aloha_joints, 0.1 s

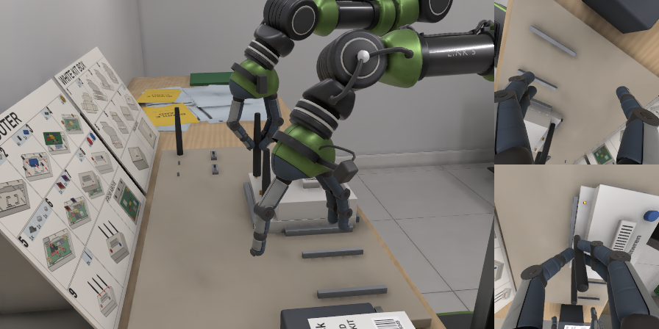R joints -26 9 84 -10 -55 -164, 539 -11 149, -2 -1 -100, -97 -23 2, 4, tips 0 -11 145, 12 10 147, -12 10 146. L joints 1 -2 90 -19 -52 -149, 511 257 108, 0 0 -100, 91 42 0, 122, tips 0 70 145, 12 -69 146, -12 -69 146. Torso joints 776. Base. Camera 643 804 435, -10 -92 -38, -99 11 -1
[0.018, -0.036, 1.573, -0.334, -0.910, -2.605, 0.97, 0.000, 0.070, 0.145, 0.012, -0.069, 0.146, -0.012, -0.069, 0.146, -0.461, 0.152, 1.474, -0.180, -0.966, -2.862, 0.03, 0.000, -0.011, 0.145, 0.012, 0.010, 0.147, -0.012, 0.010, 0.146, 0.776, 0.000, 0.000, 0.000]

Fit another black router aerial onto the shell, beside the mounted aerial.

[0.018, -0.035, 1.573, -0.334, -0.910, -2.605, 0.97, 0.000, 0.070, 0.145, 0.012, -0.069, 0.147, -0.012, -0.069, 0.146, -0.477, 0.148, 1.473, -0.173, -0.959, -2.862, 0.00, 0.000, 0.001, 0.140, 0.012, -0.001, 0.142, -0.012, 0.000, 0.142, 0.776, 0.000, 0.000, 0.000]
